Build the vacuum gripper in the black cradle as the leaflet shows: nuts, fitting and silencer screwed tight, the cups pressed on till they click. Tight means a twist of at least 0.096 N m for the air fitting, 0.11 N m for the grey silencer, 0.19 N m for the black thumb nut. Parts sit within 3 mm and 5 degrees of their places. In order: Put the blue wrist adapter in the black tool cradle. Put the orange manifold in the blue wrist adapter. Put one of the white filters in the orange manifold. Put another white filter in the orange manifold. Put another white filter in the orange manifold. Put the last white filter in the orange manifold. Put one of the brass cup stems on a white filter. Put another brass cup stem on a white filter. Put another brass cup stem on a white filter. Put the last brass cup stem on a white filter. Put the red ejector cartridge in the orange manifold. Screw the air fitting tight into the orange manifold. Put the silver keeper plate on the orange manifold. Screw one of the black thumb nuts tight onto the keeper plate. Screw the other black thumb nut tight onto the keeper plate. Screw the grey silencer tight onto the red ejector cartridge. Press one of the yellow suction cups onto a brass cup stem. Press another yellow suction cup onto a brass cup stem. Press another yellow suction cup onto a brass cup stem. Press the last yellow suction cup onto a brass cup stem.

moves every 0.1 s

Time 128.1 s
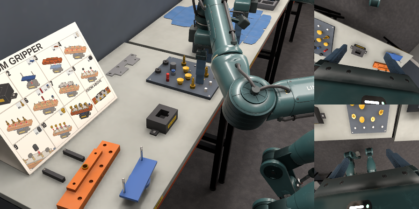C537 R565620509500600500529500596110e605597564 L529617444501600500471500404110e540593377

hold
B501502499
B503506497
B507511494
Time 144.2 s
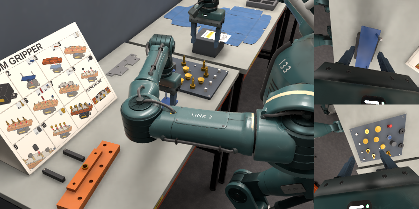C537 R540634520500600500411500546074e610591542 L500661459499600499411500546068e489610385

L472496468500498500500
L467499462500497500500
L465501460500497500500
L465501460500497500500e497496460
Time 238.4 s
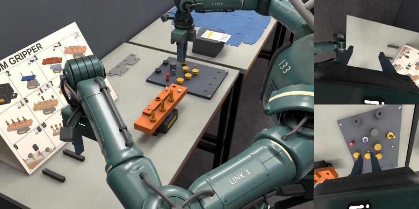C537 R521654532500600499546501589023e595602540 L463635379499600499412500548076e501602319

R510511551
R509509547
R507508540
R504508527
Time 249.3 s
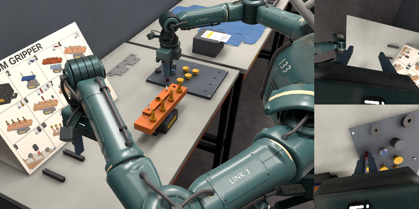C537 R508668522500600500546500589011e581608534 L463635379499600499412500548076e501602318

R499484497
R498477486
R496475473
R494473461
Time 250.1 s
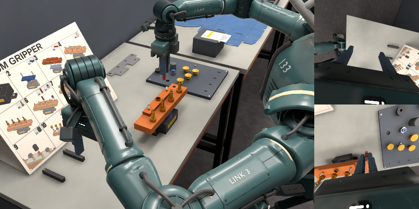C537 R503648495500600500546500589011e571600528 L463635379499600499412500548076e501602319

R493476454
R494481461
R495486469
R495493472
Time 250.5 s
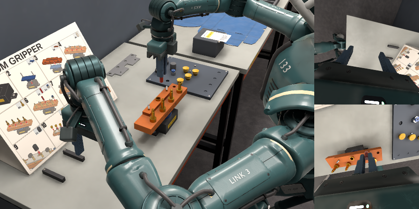C537 R501640479500600500546500589011e563595521 L463635379499600499412500548076e501602319

R495498470
R495503466
R495505465
R496508475
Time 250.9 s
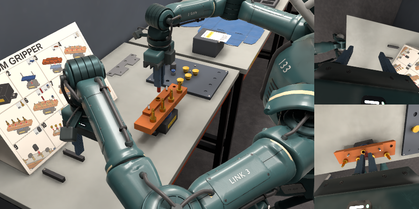C537 R499641466500600500546500589011e556595514 L463635379499600499412500548076e501602319

R498509487
R499507496
R500503499
hold
hold
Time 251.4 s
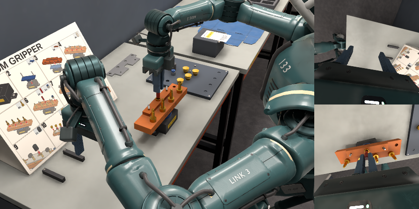C537 R498644464500600500546500589011e555596512 L463635379499600499412500548076e501602318

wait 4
R500502501
R500503501e500498500
R500505500
R500505500
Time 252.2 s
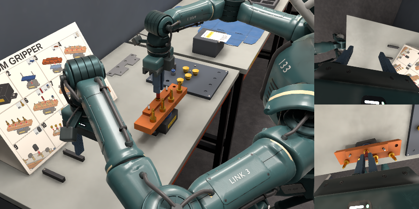C537 R498645464500600500546500589011e555596512 L463635379499600499412500548076e501602318

R500506500
R500506500
R500506500
R500506500
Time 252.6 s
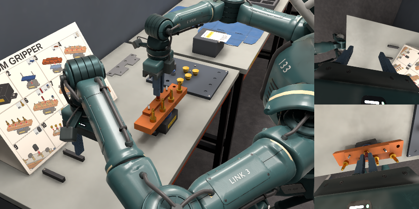C537 R498647464500600500546500589011e555597512 L463635379499600499412500548076e501602318

R500505500
R500506500
R500506500
R500506500
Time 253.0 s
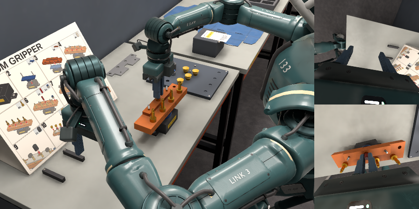C537 R498650464500600500546500589011e555599512 L463635379499600499412500548076e501602318

R500505500
R500504500
hold
hold
R500502500500500500514
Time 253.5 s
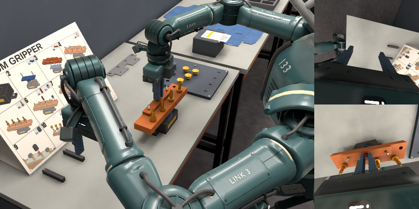C537 R498651464500600500546500589011e555599512 L463635379499600499412500548076e501602318

R500502500500500500509
hold
hold
hold
hold
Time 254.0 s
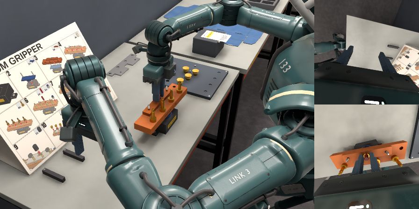C537 R498652464500600500546500589020e555600512 L463635379499600499412500548076e501602318

R500492500
R500486502500501500500
R501484509500504500500
R504488519500508500515
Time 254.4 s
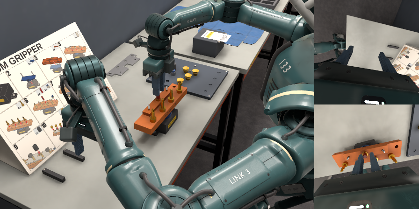C537 R499646466500600500550500587020e556597513 L463635379499600499412500548076e501602318

R507494533500514500500
R509500543500519500500
R510507549500521499500
R511511550500521499500
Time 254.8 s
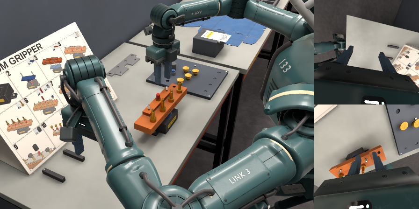C537 R503647484500600500571500570035e564598522 L463635379499600499412500548076e501602318

R511513550500522500500
R511515550500522500500
R511516550500522500500
R510515549501521500500
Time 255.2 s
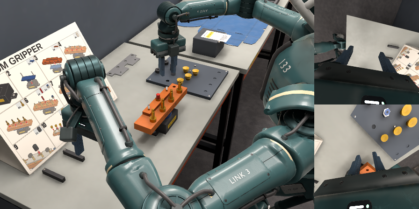C537 R507653505500600500590501544035e576601531 L463635379499600499412500548076e501602318

R510515549501521500500
R510515549500521500500
R510514546500520500500
R509512540500518500500e514501508
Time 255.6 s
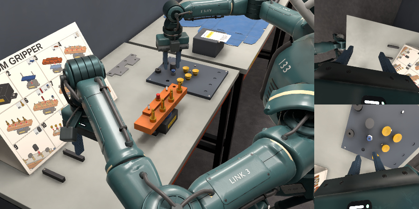C537 R512659525500600500599500516035e585604536 L463635379499600499412500548076e501602318

R506509529500514500500
R504506520500510500500
R503507512501506500500
R502507509501502500500
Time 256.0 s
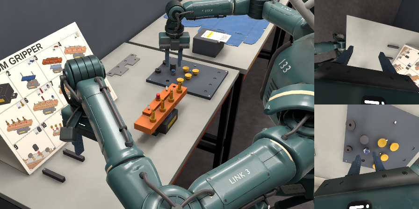C537 R513662533500600500600500503035e588604538 L463635379499600499412500548076e501602318

R501505504
hold
hold
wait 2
R500504500
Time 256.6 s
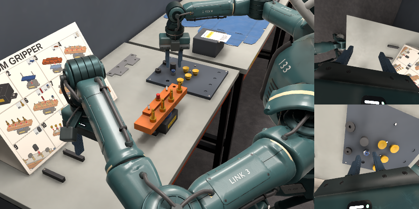C537 R513663534500600500600500504035e588605538 L463635379499600499412500548076e501602318

R500510500
R500516500
R500519500
R500516500
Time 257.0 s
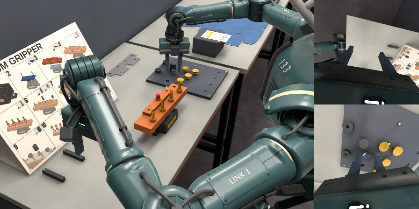C537 R513669534500600500600500504035e588607537 L463635379499600499412500548076e501602318

R500511500
hold
hold
R499500500
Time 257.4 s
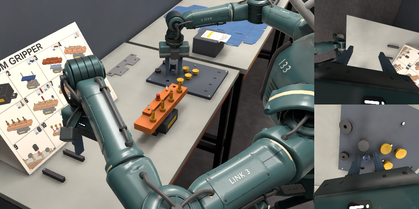C537 R513672534500600500600500504035e587608537 L463635379499600499412500548076e501602318

R500500500500500500465
hold
hold
hold
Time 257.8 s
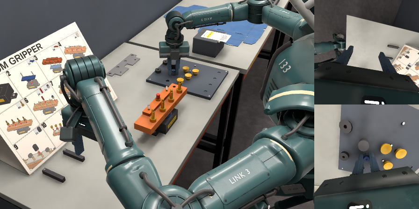C537 R513672534500600500600500504018e587609537 L463635379499600499412500548076e501602318

hold
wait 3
R499492499
R499485498
R500482496500497500500
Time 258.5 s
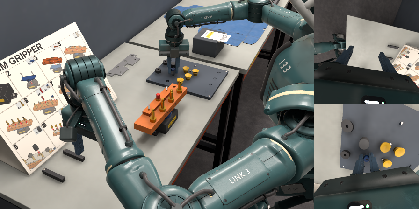C537 R513669533500600500600500504017e587607537 L463635379499600499412500548076e501602318

R501486492500491500500
R500487482500479500500
R499486472500466500500
R498484462500454499500
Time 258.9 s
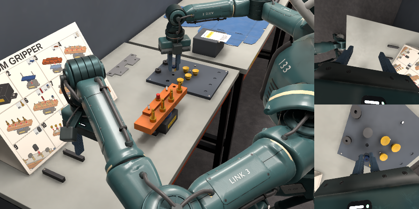C537 R513663526499600500595500532017e587605537 L463635379499600499412500548076e501602318

R498483456500447499500
R499481453499445500500
R499481454499445500500
R499484458500449500500e485491492
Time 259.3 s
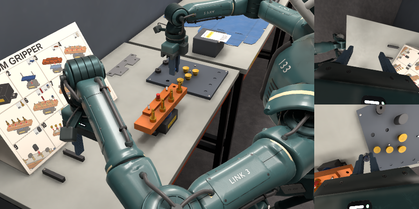C537 R513655507500600500545500590017e582602535 L463635379499600499412500548076e501602319

R499487463500454500500e484491491
R500490467500460499500e485493491
R500492470500465499500
R499494475499471500500
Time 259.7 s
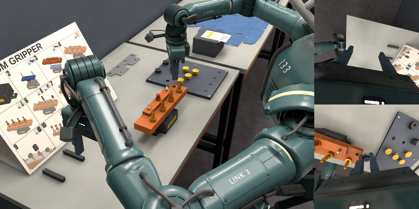C537 R512651493500600501486499599017e576599531 L463635379499600499412500548076e501602319

R499497481499476500500
R500503488500485500500
R500507493
R500507497
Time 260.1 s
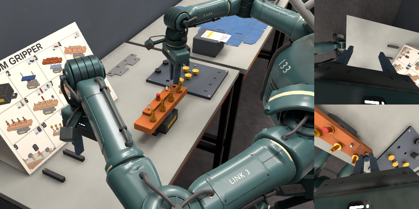C537 R512651487500600500463500593017e573600530 L463635379499600499412500548076e501602319

hold
hold
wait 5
R500502500
R500503500
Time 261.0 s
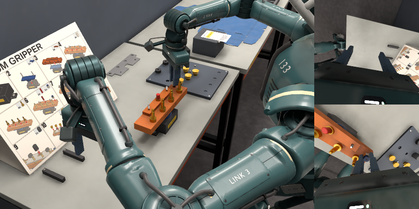C537 R512652487500600500464500593017e573600530 L463635379499600499412500548076e501602319

R500504500
R500504500
R500505500
R500504500
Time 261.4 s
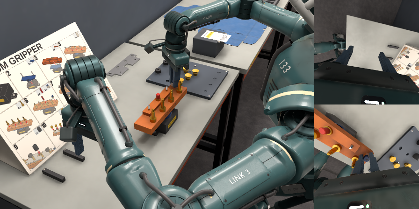C537 R512654487500600500464500593017e573601530 L463635379499600499412500548076e501602319

hold
hold
hold
R501503500500504500500
R501503500500524500500
